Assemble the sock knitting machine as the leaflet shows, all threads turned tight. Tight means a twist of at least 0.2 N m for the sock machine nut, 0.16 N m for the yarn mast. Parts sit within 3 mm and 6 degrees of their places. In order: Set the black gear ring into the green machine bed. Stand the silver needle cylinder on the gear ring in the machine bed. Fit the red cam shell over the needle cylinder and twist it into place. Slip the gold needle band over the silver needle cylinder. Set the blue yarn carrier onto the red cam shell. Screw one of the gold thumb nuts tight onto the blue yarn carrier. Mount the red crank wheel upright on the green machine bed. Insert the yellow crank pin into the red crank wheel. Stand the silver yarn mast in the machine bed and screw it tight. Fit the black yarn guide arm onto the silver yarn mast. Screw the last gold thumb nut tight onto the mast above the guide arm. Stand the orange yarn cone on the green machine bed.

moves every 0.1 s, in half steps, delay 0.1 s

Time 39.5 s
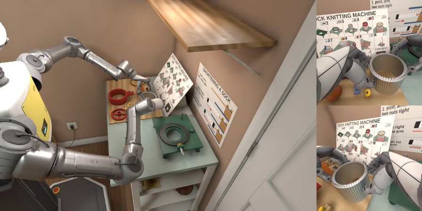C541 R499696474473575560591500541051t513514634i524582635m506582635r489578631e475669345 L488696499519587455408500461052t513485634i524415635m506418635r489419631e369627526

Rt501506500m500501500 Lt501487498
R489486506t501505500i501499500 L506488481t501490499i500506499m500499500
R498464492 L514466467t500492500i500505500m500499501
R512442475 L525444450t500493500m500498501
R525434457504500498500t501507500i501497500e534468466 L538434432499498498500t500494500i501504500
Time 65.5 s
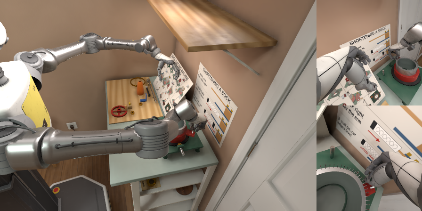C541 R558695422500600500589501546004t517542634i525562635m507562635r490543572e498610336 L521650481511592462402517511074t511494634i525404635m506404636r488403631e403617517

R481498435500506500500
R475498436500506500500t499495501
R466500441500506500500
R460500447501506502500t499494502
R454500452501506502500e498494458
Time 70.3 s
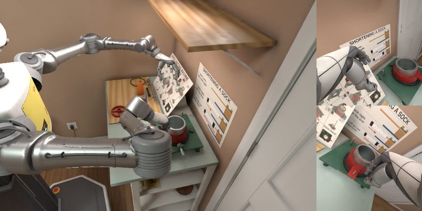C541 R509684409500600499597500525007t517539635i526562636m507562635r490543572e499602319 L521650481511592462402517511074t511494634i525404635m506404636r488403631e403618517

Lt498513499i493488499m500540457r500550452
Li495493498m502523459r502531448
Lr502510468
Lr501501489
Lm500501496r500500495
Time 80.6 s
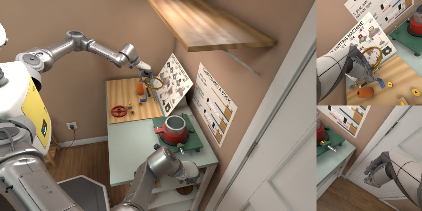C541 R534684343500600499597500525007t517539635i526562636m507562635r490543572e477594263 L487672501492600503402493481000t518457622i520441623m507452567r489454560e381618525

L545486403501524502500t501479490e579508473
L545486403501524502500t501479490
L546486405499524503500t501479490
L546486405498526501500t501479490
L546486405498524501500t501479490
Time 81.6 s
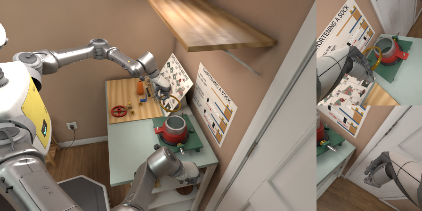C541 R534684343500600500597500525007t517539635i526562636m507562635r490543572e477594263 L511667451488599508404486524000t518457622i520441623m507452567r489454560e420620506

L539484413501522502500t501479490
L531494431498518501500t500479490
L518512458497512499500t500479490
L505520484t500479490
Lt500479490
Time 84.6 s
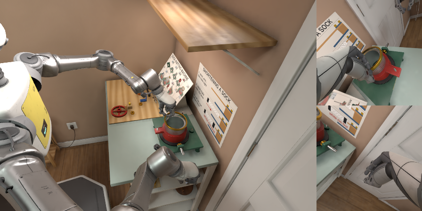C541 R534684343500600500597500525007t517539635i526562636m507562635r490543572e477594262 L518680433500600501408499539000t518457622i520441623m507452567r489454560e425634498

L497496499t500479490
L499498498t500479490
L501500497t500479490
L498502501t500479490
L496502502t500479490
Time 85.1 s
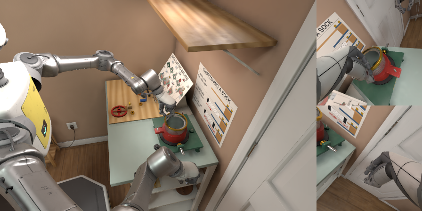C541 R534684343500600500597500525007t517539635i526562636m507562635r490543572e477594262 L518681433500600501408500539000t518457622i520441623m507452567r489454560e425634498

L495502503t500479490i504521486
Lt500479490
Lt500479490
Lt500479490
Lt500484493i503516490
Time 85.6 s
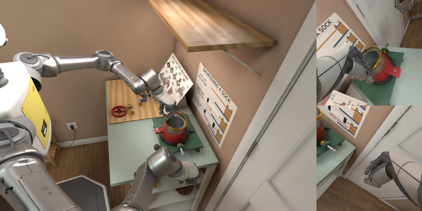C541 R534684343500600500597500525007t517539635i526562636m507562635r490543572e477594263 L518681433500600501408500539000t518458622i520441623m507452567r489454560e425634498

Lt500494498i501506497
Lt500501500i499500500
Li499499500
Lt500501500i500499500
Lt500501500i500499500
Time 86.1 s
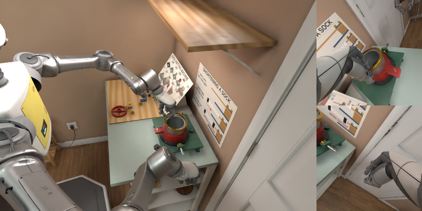C541 R534684343500600500597500525007t517539635i526562636m507562635r490543572e477594263 L518681433501600501408500539000t518459622i519440623m507452567r489454560e425634498

Lt500503500i500497501
L496502502t499506500i499492501m500501504r500501503
Lt499506500i499492501m500501506r500501506
Lm500500507r500501507
L496496502i500499500m500500507r500501506
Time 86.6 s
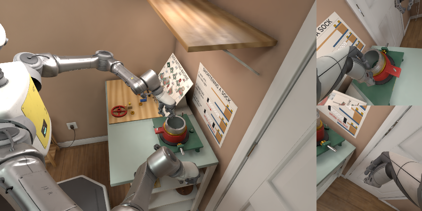C541 R534684343500600500597500525007t517539635i526562636m507562635r490543572e477594263 L518681433500600501408500539005t517464622i519433624m507453571r489455563e425634498

L496478502i500501500m500500506r500501505e507480501
L498456501m500501505r500501504
L497442499
L496444500
L496464502
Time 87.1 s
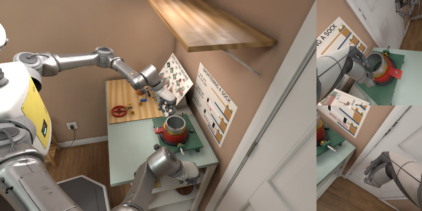C541 R534684343500600500597500525007t517539635i526562636m507562635r490543572e477594262 L518673433501600501408500539007t517466622i518432624m507453580r489456571e426629499

hold
hold
hold
Lt499501501i499498502
Lt498508507i498489508
Lt495523512i497473512
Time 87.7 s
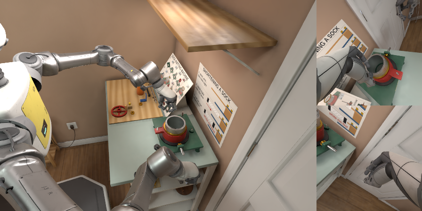C541 R534684343500600500597500525007t517539635i526562636m507562635r490543572e477594262 L518670433501600501408500539007t517466622i518431624m507453580r489456571e426627499

Lt493536510i498467509
Lt494534504i500472502
Li501483498
Lt499509498
Lt499504499
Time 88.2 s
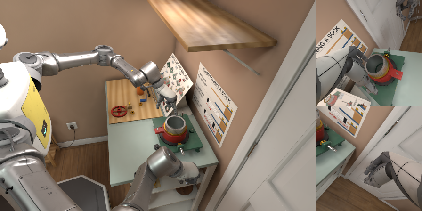C541 R534684343500600500597500525007t517539635i526562636m507562635r490543572e477594262 L518670433501600501408500539064t510504635i516394636m507453580r489456571e426627499

hold
R491500514503494496500 L489498513504506498500t501496500i500506501
R480506535509482486500 L476500536508518493500t501491501i500510501
R468512558513470477500 L460502560511530487500t502489501i500511501
R459516572518462470500 L447502583513540482500t502489500i500510500
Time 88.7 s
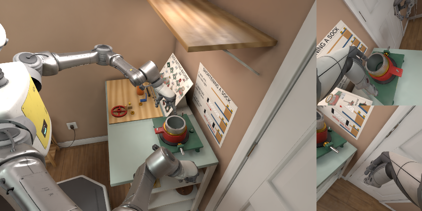C541 R533685346504600502595496530007t517539635i526562636m507562635r490543572e477596262 L517670436502600503410501544065t510505634i516395636m507453580r489456571e423626502

R457518580520458466500e506568499 L442506595516544480500t502490500i500510500
R455520581520456466500e506576503 L442514599517542482500t502490500i500510500
R459520572518460470500 L444522598514538483500t502490500i500510500
R468518558514468476500 L447528599513536486500t502489500i500511500
R480510538512478484500 L451530599511532487500t502490500i500504500
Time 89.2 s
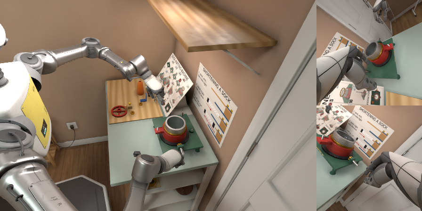C541 R525689366527594522574466557007t517539635i526562636m507562635r490543572e477613262 L504673459522597512432506573040t512489634i516411636m507453580r489456571e401623517

R489504517 L453536598510528490500t500498500i500504500e435478526
L455540597510526490500t500499500i500503500e441482521
L457542598510524490500t500499500
L457544598509522491500
L457542598509522491500t500498500i500504500
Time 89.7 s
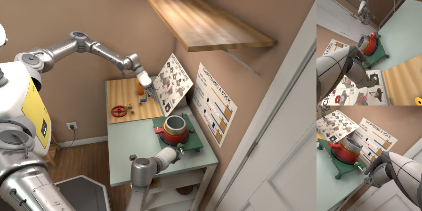C541 R522690371531591529566458562007t517539635i526562636m507562635r490543572e477619261 L493683484536592514453505588029t513481634i516419636m507453580r489456571e383619524

L456542596509524491500i500501500
L458542595510524490500
L464538585509520491500i500498500
L471532568508516493500
R499498498 L480520543504512495500
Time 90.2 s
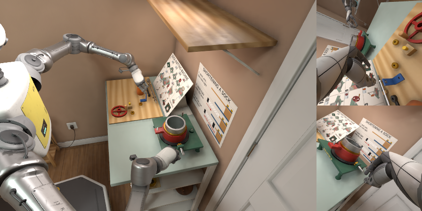C541 R522690371531591529566458562007t517539635i526562636m507562635r490543572e477619261 L484693509546588512471502596027t514480634i516420636m507453580r489456571e372624526

L490508519
Le509494500
hold
L499496498
hold
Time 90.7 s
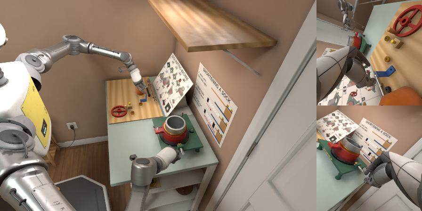C541 R522690371531591529566458562007t517539635i526562636m507562635r490543572e477619261 L481696515549587511477500597027t514480634i516419636m507453580r489456571e371625526

hold
hold
L499498498
L501498497
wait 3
L504520500
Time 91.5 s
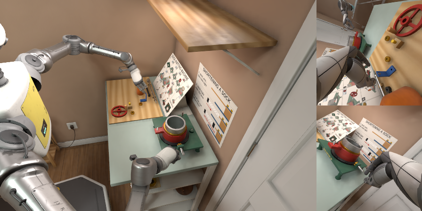C541 R522690371531591529566458562007t517539635i526562636m507562635r490543572e477619261 L482696515549587511477500597027t514480634i516419636m507453580r489456571e371625526

L512542501503500501500
L516552500
L517546502
L512536501
L504526500
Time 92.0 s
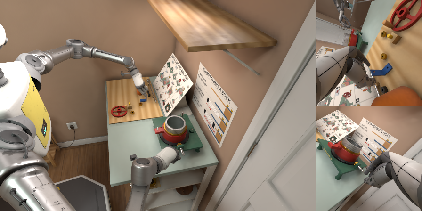C541 R522690371531591529566458562007t517539635i526562636m507562635r490543572e477619261 L485706515548587512477499597027t514480634i516419636m507453580r489456571e376631524

L500512500
hold
hold
Lt500498500i500503500
Lt501495500i500506500
Lt501492500i500509500
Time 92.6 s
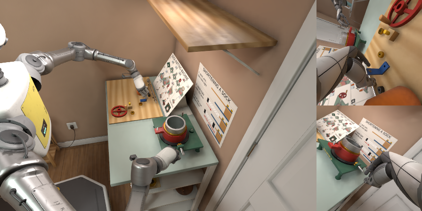C541 R522690371531591529566458562007t517539635i526562636m507562635r490543572e477619261 L486709515548587512477499597027t514479634i516419636m507453580r489456571e377634523

Lt502490500i500511500
Lt502489500i501511500
Lt501491500i500507499
Lt500501500i500503499
Lt501488495i503516494m500500498r500500498
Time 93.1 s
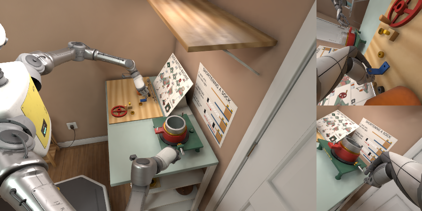C541 R522690371531591529566458562007t517539635i526562636m507562635r490543572e477619261 L486709515548587512477499597010t515468635i517431636m507453580r489456571e377634523

Lt502474490i505528488m500500496r500500497
Lt504465485i506533484r500500497
Lt504464484i504535482m500500497r500500497
Lt504464484i502535482m500500497r500500497
Lt505464484m500500497r500500497
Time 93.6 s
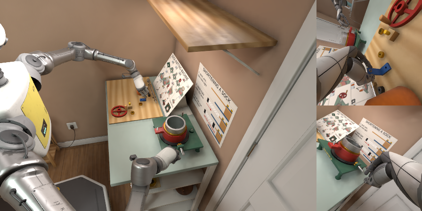C541 R522690371531591529566458562007t517539635i526562636m507562635r490543572e477619261 L486709515548587512477499597007t516468633i520434635m507453576r489456568e377634523

Lt505464484m500500497r500499497
Lt504465485i506535483m500500497r500499497
L499494498t504467486i506533484m500500497r500499497
L499476498t504468487i506532485m500500497r500499497
L502458495t504469488i506531486m500499497
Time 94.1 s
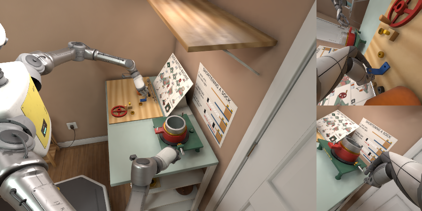C541 R522690371531591529566458562007t517539635i526562636m507562635r490543572e477619261 L486709515548587512477499597007t516467634i517434635m507453571r489455563e377634523

L508444468500498500500t504470488i506530486r500499498
L516442441t504471489i506529487r500499499e509468504
L524448414t503472489m500499499e519470501
L528458401t503472489e530480497
L530466395499498498500t503472489e536488494
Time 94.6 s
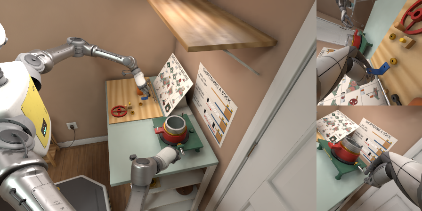C541 R522690371531591529566458562007t517539635i526562636m507562635r490543572e477619261 L489697505548587513476499597008t516467634i517434635m507452568r489453560e378627524

L530466395t504471489e539490493
L527466394t504471489e544494490
L527466394498498501500t504471489
L528466396t504471489
L530466395t504471488
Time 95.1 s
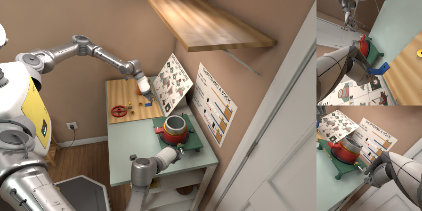C541 R522690371531591529566458562007t517539635i526562636m507562635r490543572e477619261 L497689479548587514474499597009t516467634i517434635m507451568r489453560e387624523

L530466395t504471488
L528466396499498498500t504471489
L528466396t504470488i506530486
L528466396t504470488i506531486
L528466396t504470488
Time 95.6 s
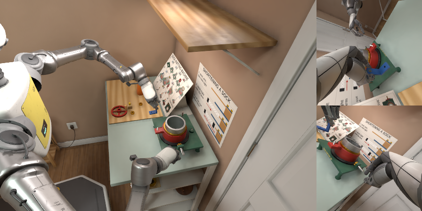C541 R522690371531591529566458562007t517539635i526562636m507562635r490543572e477619261 L505681452547587514473499596008t516467634i517434635m507451568r489453560e402627516

L528464396499498498500t504470488
L527466399t504470488
L525470407t504470488i506530486
L518490431500500500500t504470488
L509508459t504470488
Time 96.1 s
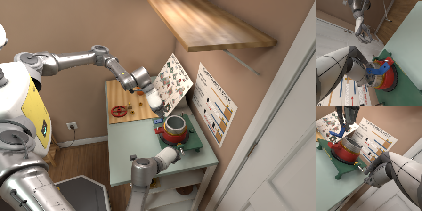C541 R522690371531591529566458562007t517539635i526562636m507562635r490543572e477619261 L512673426547587514472500596008t516467634i517434635m507451568r489453560e420630504

L502512483t504470488
L497504495t504470488
Lt503470488
Lt503470488
Lt503470488
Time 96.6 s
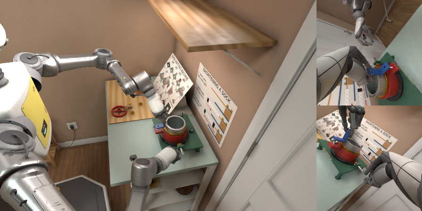C541 R522690371531591529566458562007t517539635i526562636m507562635r490543572e477619261 L514674420547587514472500596008t516467634i517434635m507451568r489453560e424633500

Lt503470488
L497500504t503470488
Lt503470488
Lt503470488
Lt503470488
Lt503470488
Lt503470488
L496500502t503470488
L495504503498504505500t503470488
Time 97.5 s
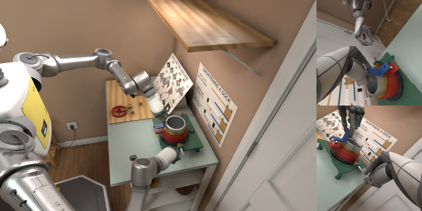C541 R522690371531591529566458562007t517539635i526562636m507562635r490543572e477619261 L514675420547587514472500596008t516467634i517434635m507451568r489453560e423633500

L495510503t503470488
L496514502t503470488
L496514502t503470488
L496506502t503470488
Lt503470488
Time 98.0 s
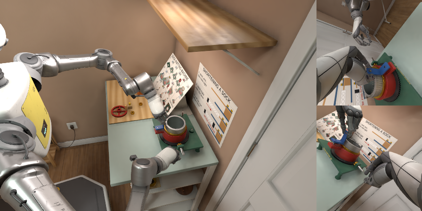C541 R522690371531591529566458562007t517539635i526562636m507562635r490543572e477619261 L514678421545588513473500596008t516467634i517434635m507451568r489453560e423633500

Lt503470488
Lt503470488
L496502500t503470488
L496510500t503470488
L496518502t503470488
L498518501t503470488
L498512501t503470488
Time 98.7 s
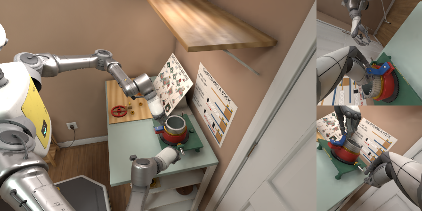C541 R522690371531591529566458562007t517539635i526562636m507562635r490543572e477619261 L513679421545588513473500596008t516467634i517434635m507451568r489453560e423635500

Lt503470488i506531486
Lt503469488
Lt503469488
Lt503470488
L496502502t503470488
L496496502t503470488
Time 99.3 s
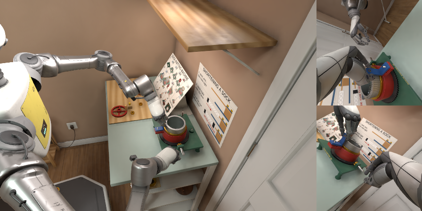C541 R522690371531591529566458562007t517539635i526562636m507562635r490543572e477619261 L514681421546588513474499596008t516467633i517434635m507451568r489453560e423635499

L497494504497502499500t503470488e499492503
L496494505494502497500t503470488i506530486e494498506
L495496503493502495500t503470488
L494502501t503470488
L496504500496500497500t503470488
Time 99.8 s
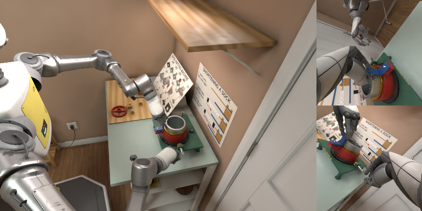C541 R522690371531591529566458562007t517539635i526562636m507562635r490543572e477619261 L513680421547588510475503597008t516467633i517434635m507451568r489453560e421635501

L498506501t503469488i506531486
L498506501t503469488
Lt503469488
Lt503470488
Lt503470488
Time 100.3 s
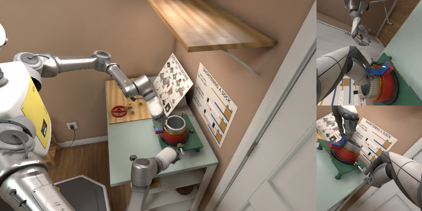C541 R522690371531591529566458562007t517539635i526562636m507562635r490543572e477619261 L514682421548587508475505597008t516467634i517434635m507451568r489453560e421637501

Lt503470488i506530486
Lt501484495i503516494
Lt500500501i500501500
Lt500501500i500499500
hold
Lt500500499i500500499
Lt500501500i500500499
Lt499504500i500496500m500500501
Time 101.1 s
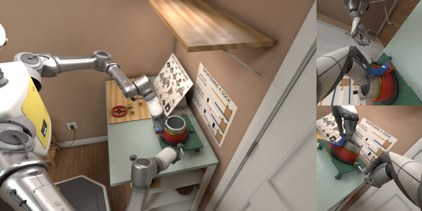C541 R522690371531591529566458562007t517539635i526562636m507562635r490543572e477619261 L513682421548587509475505597012t515470634i516431635m507451568r489453560e421637501

Lt499508500i500490500m500500502r500502505
Lm500502507r500503507
Lt500503500i500495500m499502508r500502508
Lm499501508r500501506
Lm500500506
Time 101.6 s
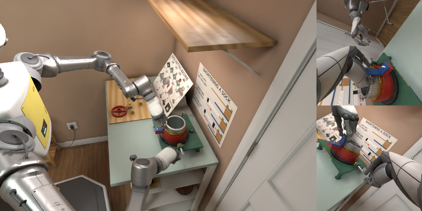C541 R522690371531591529566458562007t517539635i526562636m507562635r490543572e477619261 L513682421548587508475505597023t514477634i516422635m507453572r489456566e420637501

L495490498m500500502r500500502
L490478499m500500502r500500501
L486462499r500500501
L481450499
L481448499
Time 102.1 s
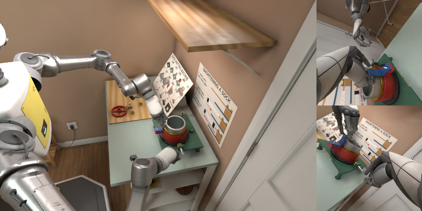C541 R522690371531591529566458562007t517539635i526562636m507562635r490543572e477619261 L512678420548587508475505597022t514476634i516422635m507453580r489456571e420635502

L484454500
L488468499
L493484499
hold
hold
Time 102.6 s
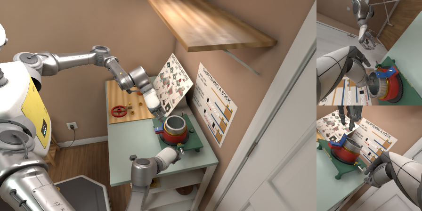C541 R522690371531591529566458562007t517539635i526562636m507562635r490543572e477619261 L509669420548587509475505597022t514476634i517422635m507453580r489456571e420630504

hold
Lt500501501i500499501m500500501
Lt499508502i501491502m499499511
Lt497520502i502480502m498485537
Lt496527499i505473499m498461550
Lt496525497i504478498m499438540
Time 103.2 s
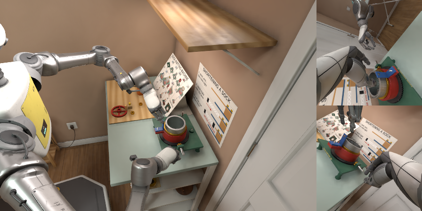C541 R522690371531591529566458562007t517539635i526562636m507562635r490543572e477619261 L509669420548587508475505597046t512490636i518407638m505448606r489456571e420630504

Li507486498m502455518
Li505494499m502473503
Lm502489500
Lt500501500
hold
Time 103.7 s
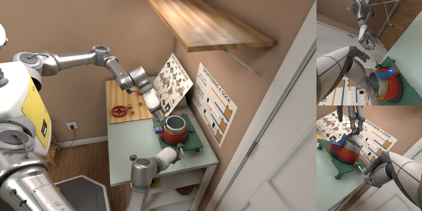C541 R522690371531591529566458562007t517539635i526562636m507562635r490543572e477619261 L509669420548587508475505597104t509510633i526388635m507389635r489456571e420630504

L485504510500494500500t501493501i500503500m500506500
L463514529499484503500t502490501i500506500m500510500
L441524550496474505500t502488500i500509500m500512500
L426532565494468506500t502490500i500509500m500511500
L423538576494462506500t502490500i500510500m500511500
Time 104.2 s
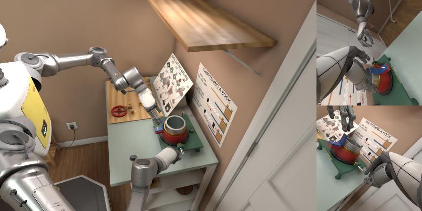C541 R522690371530591529566458562007t517539635i526562636m507562635r490543572e477619261 L501673427545589513462506592084t511498634i526396635m507399635r489456571e414634507

L428542582495458507500t502490500i500511500m500511500
L440544587495456507500t502489500i500511500m500511500
L451544595495456507500t502489500i500511500m500511500
L464544601493456508500t502490500i500511500m500510500
L476542604493454508500t500497500i500506500m500505500
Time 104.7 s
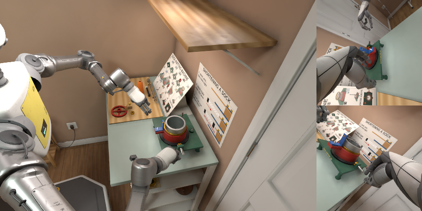C541 R522690371531591529566458562007t517539635i526562636m507562635r490543572e477619261 L485684450533592522431507572051t513483634i526413635m507416635r489456571e390644516

L484542606495454507500t500498500i500505500m500503500
L490542608495454507500t500498500i500504500
L490542608495454507500t500498500i500502500m500502500
L492542607495454507500t501489498i500505499m500506498r500500498e470508503
L490542608495454507500t500499500i500501500m500501500r501500500
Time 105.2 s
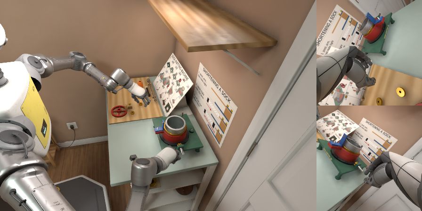C541 R522690371531591529566458562007t517539635i526562636m507562635r490543572e477619261 L481695477516595526408505538040t514478634i525421635m507422635r489456571e375648519

L486546605495456507500t500496500i500503500m500502500r500500499
L483546591497460506500t499504501i500498501m500497501r500500501
L482542571497468504500i500499500
L485530544499480503500
L493514520
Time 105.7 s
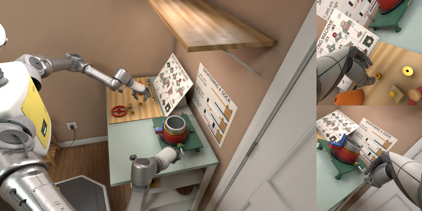C541 R522690371531591529566458562007t517539635i526562636m507562635r490543572e477619261 L477707500502597524400500505038t514476634i526422635m507422635r489456571e368651519

L497502504500498500500
hold
hold
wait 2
L500498496
hold
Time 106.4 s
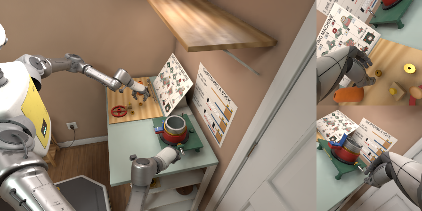C541 R522690371531591529566458562007t517539635i526562636m507562635r490543572e477619261 L477708502501597524400500503039t514477634i526422635m507422635r489456571e367652518

hold
hold
L498518501
L498538501
L498546501
